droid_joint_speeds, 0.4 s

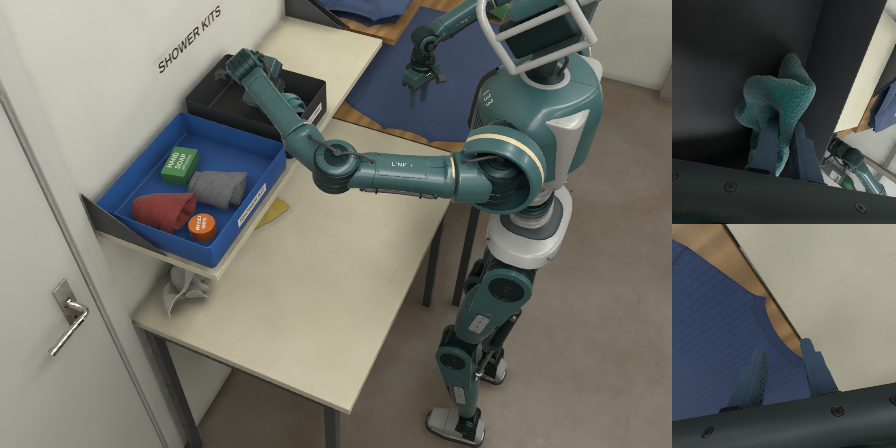R joints 96 67 -123 111 -97 63 -116, 389 -331 938, -1 1 -100, 33 94 1, 34. L joints 94 28 -78 57 -63 82 -148, 605 105 1209, 4 -61 -79, 1 -79 61, 13. Torso joints 504. Base. Camera -87 1227 2255, 28 -59 -76, -91 -42 -1

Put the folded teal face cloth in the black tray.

[0.00, 0.00, 0.00, 0.00, 0.00, 0.00, 0.00, 0.69, 0.00, 0.00, -0.02, 0.00, -0.03, 0.01, -0.01, 0.91, 0.000, 0.000, 0.000, 0.000]
